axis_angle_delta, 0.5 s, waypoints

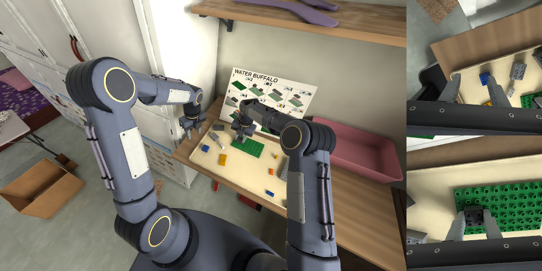R 591 32 859, 0 0 -100, -16 -99 0, 31. L 465 244 950, 0 0 -100, 86 -52 0, 47. Base. Camera 44 29 1519, 58 23 -78, 37 -93 0

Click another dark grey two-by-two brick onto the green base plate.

right position: 0.0 -0.2 1.1; rotation: 0.80 -0.34 0.49 0.1; gripper: 4.6
left position: 0.0 0.0 0.0
base: 0.0 0.0 0.0
